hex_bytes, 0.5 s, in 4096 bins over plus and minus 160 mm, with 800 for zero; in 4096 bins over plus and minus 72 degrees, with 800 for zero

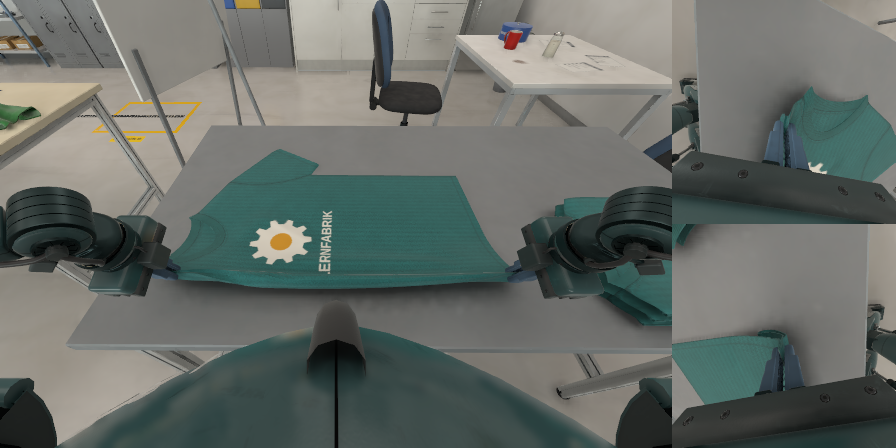R 322 401 233, 0 96 27, -1 27 -96, 5. L -300 402 239, 1 96 28, 1 -28 96, 4. Base. Head 0 49. Camera 1261, 0 75 66, 100 0 0

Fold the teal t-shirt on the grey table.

80294C8BA7E17FF800F2A80C6B88BB819801800FFF800800800800800
